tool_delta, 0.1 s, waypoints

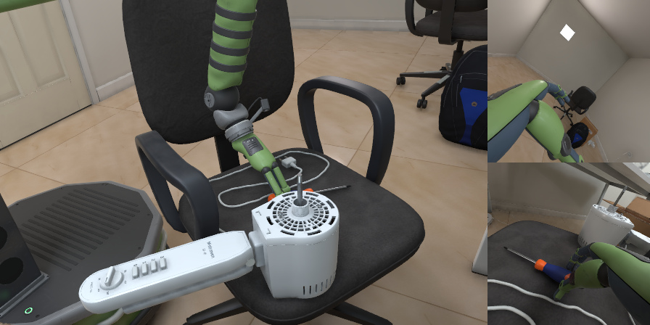R 18 535 740, 20 98 6, 37 -2 -93, 55, tips 25 25 147, 23 95 144, 7 95 144. L -294 -27 1282, 96 27 -11, -15 12 -98, 118, tips 15 27 141, 23 -110 144, 6 -110 144. Camera 987, -5 52 86, 100 10 0

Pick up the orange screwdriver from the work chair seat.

R499501500500500500474t501526499i500483500m500482500 L500500500500500500500
